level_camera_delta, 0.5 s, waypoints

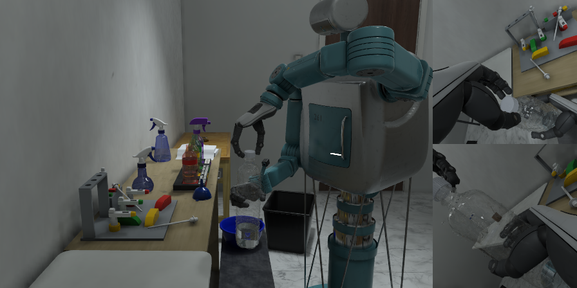R 94 378 1009, 27 -6 -96, -96 1 -27, 39, tips 14 16 123, 20 75 125, 3 66 128. L 88 244 1032, 0 100 0, 91 0 41, 36, tips 15 -21 124, 24 -71 126, 6 -73 126. Base. Camera 1225, 0 21 98, 100 2 0

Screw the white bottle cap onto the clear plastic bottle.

R500500500500500500485t501524496i500492499m502482494 L502501500500500500485t500494500i500511500m500508500
